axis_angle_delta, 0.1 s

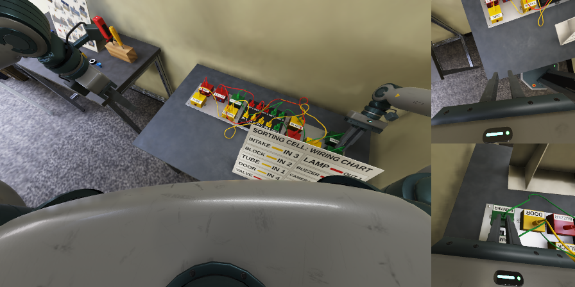R 345 -618 876, -51 29 -81, 50 87 0, 13. L 445 275 1126, 16 -12 -98, -62 -78 0, 28. Base. Head -3 66. Camera 114 -4 1515, 41 -2 -91, -5 -100 0

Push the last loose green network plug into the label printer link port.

right position: -0.1 0.0 -0.6; rotation: -0.78 0.46 0.43 0.2; gripper: 0.0
left position: 0.0 0.0 0.0; rotation: -0.79 0.61 -0.05 0.1
base: 0.0 0.0 0.0
